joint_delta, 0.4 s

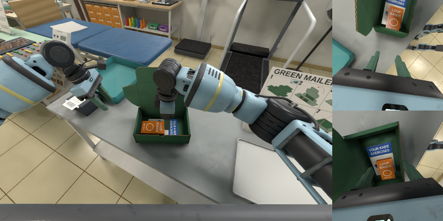R joints 94 10 -73 84 70 -101 160, 505 -3 127, 1 0 -100, -100 0 -1, 81. L joints 87 45 -53 92 88 -95 -49, 537 235 183, 0 -34 -94, -100 1 -1, 44. Torso joints 445. Base. Head 0 49. Camera 170 0 556, 66 0 -75, 0 -100 0

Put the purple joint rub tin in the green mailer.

R471712533702545478455496 L501500500500500499501500 B500500500 E499500
